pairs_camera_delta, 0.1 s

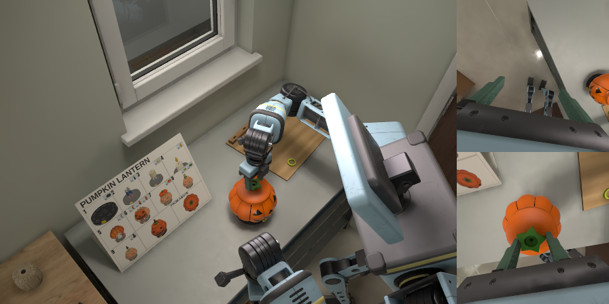R 89 102 1327, 1 65 76, 70 -54 46, 51. L 67 345 957, 1 64 77, -5 -76 64, 110. Base. Camera 1262, -1 -64 -77

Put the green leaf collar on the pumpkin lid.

R: position x=+1 y=-1 z=-2 rotation rx=+0.1 ry=+0.0 rz=+0.0 grip=-4 | L: position x=+0 y=+0 z=+0 | base forward=+0 left=+0 turn_left=+0.0
